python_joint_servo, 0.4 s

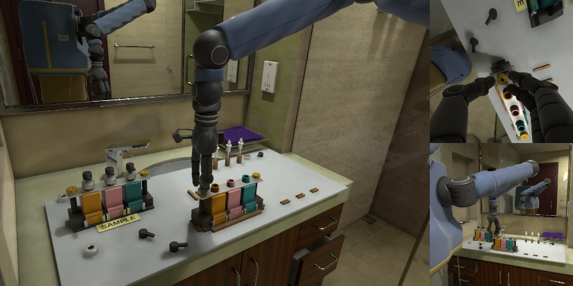R joints 114 37 -128 114 -62 8 -165, 701 -215 955, 0 0 -100, 84 -54 0, 23, tips 0 -23 177, 15 22 178, -15 22 178. Torso joints 733. Base. Camera 192 242 1348, 67 -65 -37, -68 -73 6
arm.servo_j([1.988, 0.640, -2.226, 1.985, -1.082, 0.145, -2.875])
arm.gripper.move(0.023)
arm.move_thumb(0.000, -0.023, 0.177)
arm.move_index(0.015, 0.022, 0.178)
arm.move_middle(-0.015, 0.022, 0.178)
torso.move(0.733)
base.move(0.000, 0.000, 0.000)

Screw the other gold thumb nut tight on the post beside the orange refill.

arm.servo_j([1.969, 0.638, -2.224, 1.980, -1.083, 0.125, -2.815])
arm.gripper.move(0.000)
arm.move_thumb(0.000, -0.008, 0.172)
arm.move_index(0.015, 0.008, 0.174)
arm.move_middle(-0.015, 0.008, 0.174)
